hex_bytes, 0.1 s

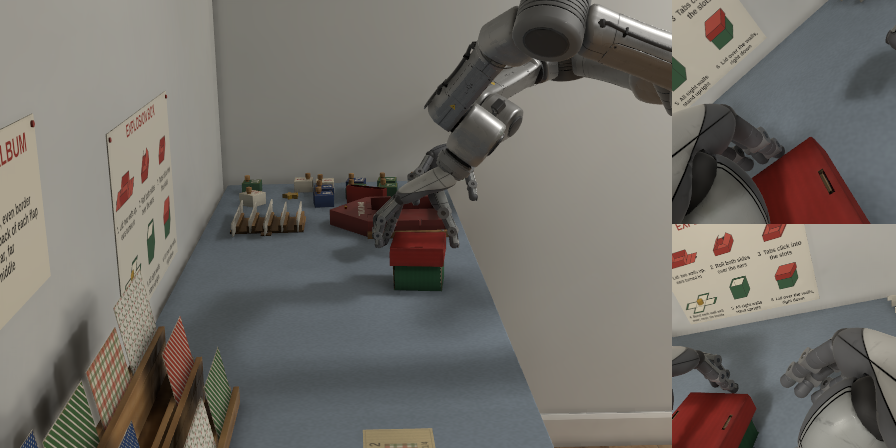R 199 454 1901, -11 64 -76, -99 0 15, 95, tips 10 -4 134, 25 107 136, 6 107 136, -12 107 131. L 135 512 1765, -1 100 -1, 99 1 -14, 104, tips 8 16 130, 24 -114 134, 7 -118 132, -11 -119 128. Base. Camera 591, -1 26 97, 100 3 0

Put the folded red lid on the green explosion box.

80080080080080080014A800800800800800800800800800800800800808801749800800800000800800800800800800800800800800800800800800800
